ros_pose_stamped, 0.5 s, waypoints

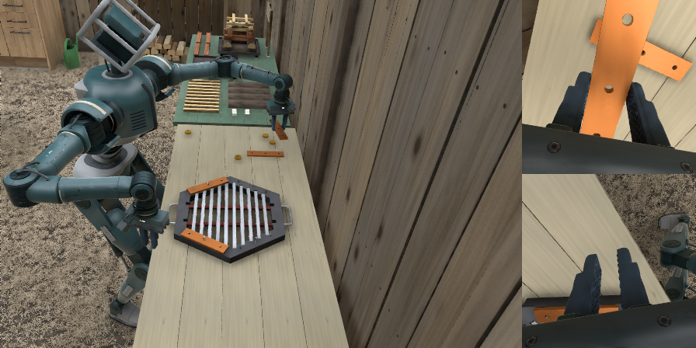R 365 -444 141, -1 0 -100, -100 -1 1, 18. L 545 370 133, 0 0 -100, -86 -51 0, 36. Base. Camera 851 -1198 1037, -18 79 -59, 96 28 7
right_pose: {position: {x: 0.3652, y: -0.4435, z: 0.1407}, orientation: {x: 0.710, y: -0.704, z: -0.004, w: 0.001}}
right_gripper: {position: 0.0176}
left_pose: {position: {x: 0.5450, y: 0.3697, z: 0.1329}, orientation: {x: -0.869, y: 0.494, z: 0.000, w: 0.002}}
left_gripper: {position: 0.0359}
base: {forward: 0.0000, left: 0.0000, turn_left: 0.000}

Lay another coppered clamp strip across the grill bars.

right_pose: {position: {x: 0.3650, y: -0.4437, z: 0.1404}, orientation: {x: 0.710, y: -0.704, z: -0.004, w: 0.000}}
left_pose: {position: {x: 0.5348, y: 0.1823, z: 0.1333}, orientation: {x: -0.965, y: 0.260, z: 0.000, w: 0.000}}
left_gripper: {position: 0.0000}
